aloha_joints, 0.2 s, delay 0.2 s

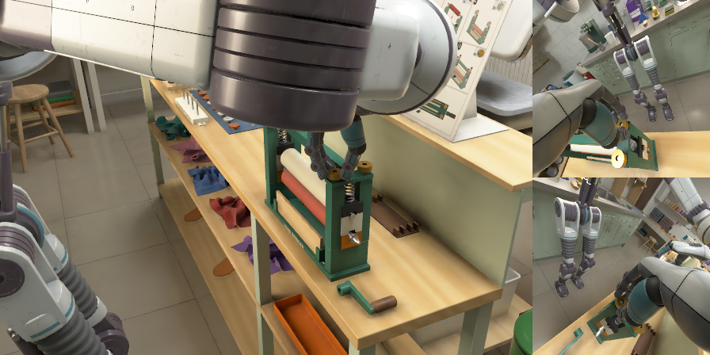R joints 99 65 -105 109 123 -67 -84, 501 -256 233, 0 0 -100, -45 89 0, 14, tips 14 42 152, 34 75 154, 8 78 154. L joints 86 36 -88 102 116 -87 -91, 503 48 234, 0 0 -100, 91 42 0, 15, tips 22 -40 152, 34 -76 155, 9 -76 154. Torso joints 560. Base. Camera 77 -1001 672, 32 82 -47, 92 -38 -4
[1.498, 0.634, -1.536, 1.786, 2.022, -1.517, -1.595, 0.13, 0.022, -0.040, 0.152, 0.034, -0.076, 0.155, 0.009, -0.076, 0.154, 1.719, 1.129, -1.835, 1.910, 2.147, -1.171, -1.465, 0.12, 0.014, 0.042, 0.152, 0.034, 0.075, 0.154, 0.008, 0.078, 0.154, 0.560, 0.000, 0.000, 0.000]

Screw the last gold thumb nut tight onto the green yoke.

[1.498, 0.634, -1.536, 1.787, 2.020, -1.516, -1.594, 0.00, 0.024, -0.077, 0.136, 0.031, -0.056, 0.147, 0.008, -0.059, 0.146, 1.721, 1.129, -1.835, 1.912, 2.144, -1.163, -1.457, 0.00, 0.032, 0.079, 0.136, 0.030, 0.057, 0.147, 0.007, 0.059, 0.145, 0.560, 0.000, 0.000, 0.000]
